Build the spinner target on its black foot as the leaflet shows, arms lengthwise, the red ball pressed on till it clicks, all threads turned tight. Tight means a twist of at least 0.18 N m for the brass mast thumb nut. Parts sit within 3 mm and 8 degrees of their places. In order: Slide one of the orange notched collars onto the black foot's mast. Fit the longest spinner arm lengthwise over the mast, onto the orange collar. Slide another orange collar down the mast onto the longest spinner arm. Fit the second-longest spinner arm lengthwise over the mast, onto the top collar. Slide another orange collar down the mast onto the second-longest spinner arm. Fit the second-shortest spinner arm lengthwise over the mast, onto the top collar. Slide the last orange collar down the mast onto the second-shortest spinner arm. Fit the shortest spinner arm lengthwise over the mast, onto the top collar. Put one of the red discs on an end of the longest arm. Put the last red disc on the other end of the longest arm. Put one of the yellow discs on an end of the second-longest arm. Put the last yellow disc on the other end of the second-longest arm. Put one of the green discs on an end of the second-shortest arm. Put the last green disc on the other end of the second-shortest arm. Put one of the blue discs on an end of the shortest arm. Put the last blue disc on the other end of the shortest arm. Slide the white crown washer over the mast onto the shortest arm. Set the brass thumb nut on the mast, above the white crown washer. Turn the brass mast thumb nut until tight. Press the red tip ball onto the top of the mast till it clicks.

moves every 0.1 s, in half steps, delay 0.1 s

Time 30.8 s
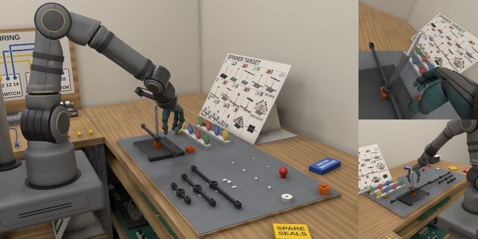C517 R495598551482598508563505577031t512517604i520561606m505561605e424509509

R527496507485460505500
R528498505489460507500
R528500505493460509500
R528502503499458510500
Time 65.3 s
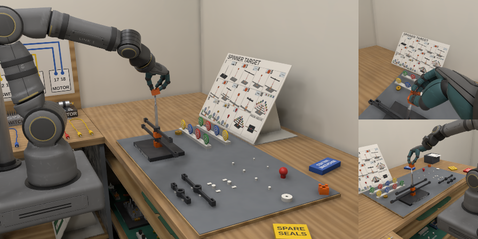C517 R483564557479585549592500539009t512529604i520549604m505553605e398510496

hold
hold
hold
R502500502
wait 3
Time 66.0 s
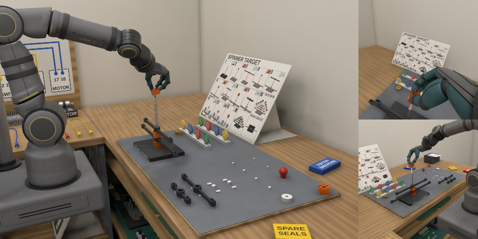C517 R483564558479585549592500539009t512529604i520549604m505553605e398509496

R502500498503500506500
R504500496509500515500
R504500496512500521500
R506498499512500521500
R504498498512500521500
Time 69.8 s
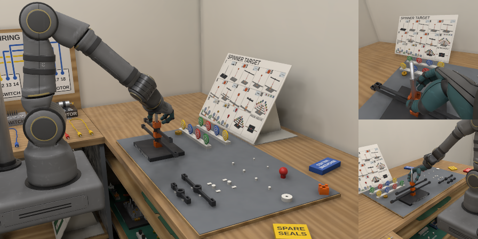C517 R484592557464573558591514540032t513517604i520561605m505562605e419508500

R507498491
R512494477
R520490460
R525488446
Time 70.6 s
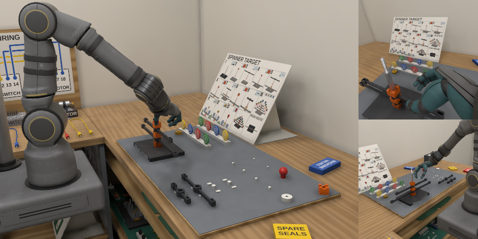C517 R490590542465575556591513539032t513517604i520561605m505562605e420508498

R539518389487498489500
R541518387485500486500
R539518387485500486500
R539518389485498486500
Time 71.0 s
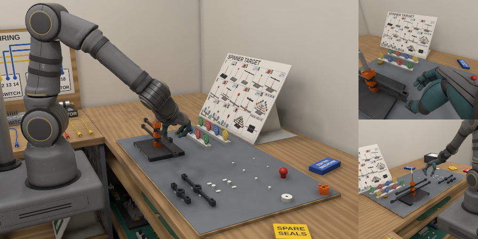C517 R498593521471581550592509539032t513517604i520561605m505562605e425509497

R539518389487498489500
R541518389487498489500
R541518387487500489500
R539518387485500486500
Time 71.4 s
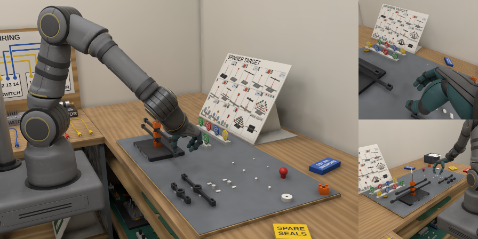C517 R505597501476587543592505540032t513517604i520561605m505562605e434511494

R537518391485500486500
R536520397487498487500
R531522415489500491500
R522524442493500493500
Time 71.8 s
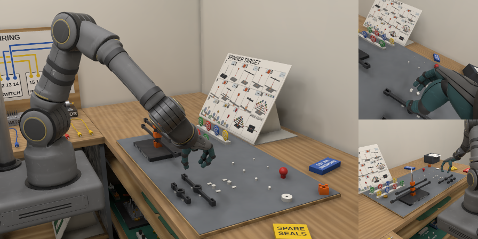C517 R512601481483592535592501540032t513517604i520561605m505562605e442515489

R513520469
hold
hold
R500500500
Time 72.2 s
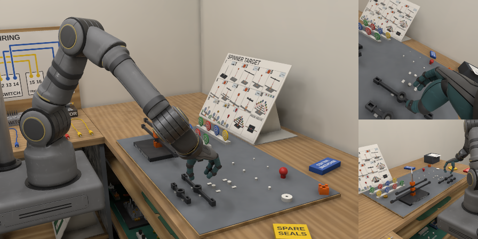C517 R514604475485593533592500540032t513517604i520561605m505562605e447518486

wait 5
R500500502
hold
hold
hold
R499512506t500502500i500498500m500498500
R499528514t500504500m500499500
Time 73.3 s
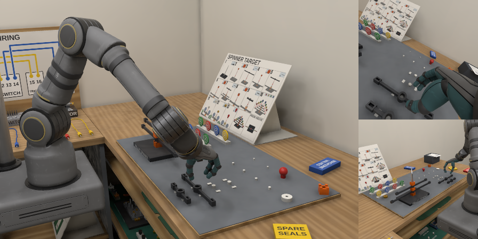C517 R514604475485593533592500540032t513517604i520561605m505562605e447518486

R496540522t500501500m500499500
R496542524500502500500t500504500i500498500m500498500
R494538520t500499500i500501500m500499500
R494530516i500501500
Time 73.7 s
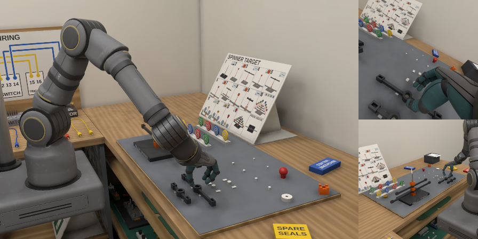C517 R513610478485593533592500540027t513520604i520559605m505560605e449519486

R497518510i500501500
R500508504
hold
hold
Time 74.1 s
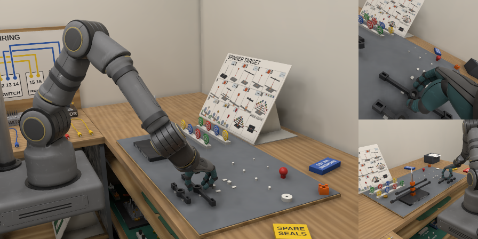C517 R513614480486593533592500539028t513519604i520560605m505559605e450519486

hold
Rt500504500i500495500m500496500
hold
Rt500504500i500495500m500496500
Rt500504500i500495500m500496500
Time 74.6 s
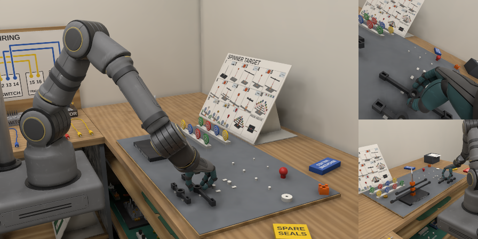C517 R513614480486593533592500539021t513522604i520556605m505556605e450519486

Rt500504500i500495500m500496500
Rt500499500i500495500m500496500
Rt500503499i499498499m500499499
Rt501510497i499496498m500497498
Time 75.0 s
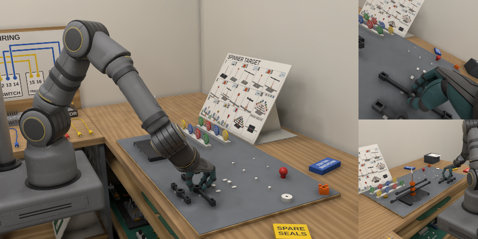C517 R513614480486593533592500539018t513522605i520552606m505553605e450519486

Rt502518494i499494497m500495497
Rt502518494i499492497m499494497
R500490500m499493498
R500472502t501515496
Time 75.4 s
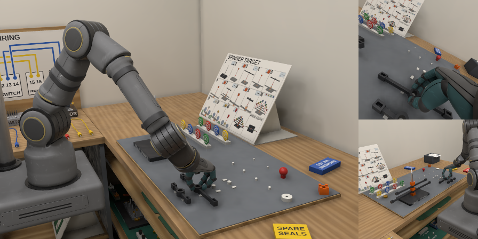C517 R513614480486593533592500539015t513525603i520552605m505553604e450519486

R497448512t501512497i498493498m500494498
R491428529t501510497i499494498m500495498
R481416550t501510497
R475410566t501512497i499493498
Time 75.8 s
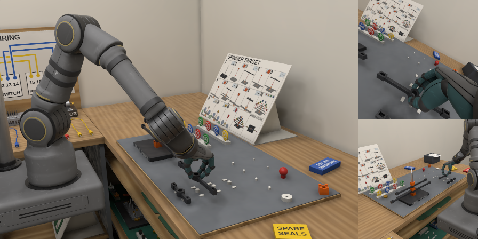C517 R512604483486593533592500539015t513525604i520553605m505553605e445516488

R473408574t502514496i498492498m500494498
R472408578t502516495m500493497
R470410577i498491497
R470410579t502515495
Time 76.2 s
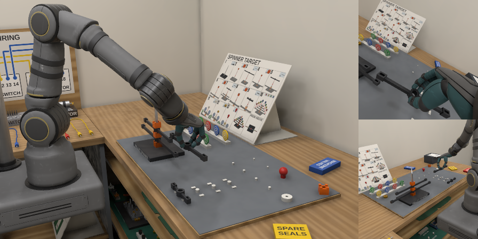C517 R506588497486593533592500539015t512525604i520553605m505553605e428509494

R470414581
R469418587
R467426593500500500500
R464436597
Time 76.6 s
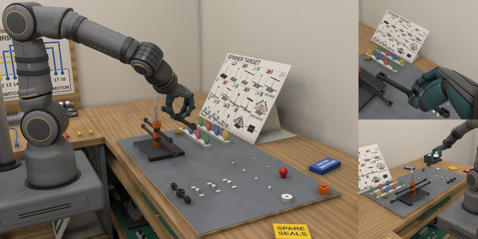C517 R501572512486593533592500539014t512525604i520552605m505553605e412508496

R462448603
R459460607
R459474613
R457486614
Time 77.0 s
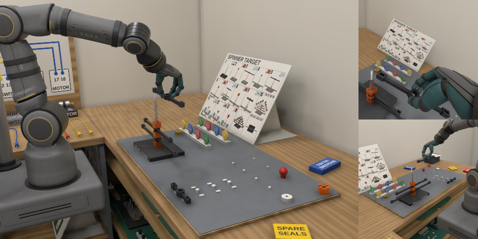C517 R493563531486593533592500539014t512525604i520552605m505553605e401509497

R459496613
R461500607
R467506587
R478516560
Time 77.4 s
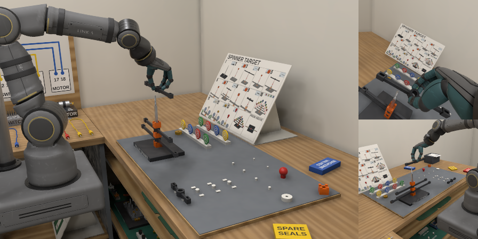C517 R485562551485593533592501539014t512525604i520552605m505553605e396510498

R489518533
R497514514
hold
hold
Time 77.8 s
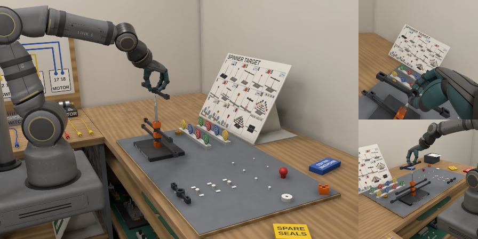C517 R483565558486593533592500539014t512525604i520552605m505553605e396510498

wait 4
R504498498
hold
hold
R502500498
hold
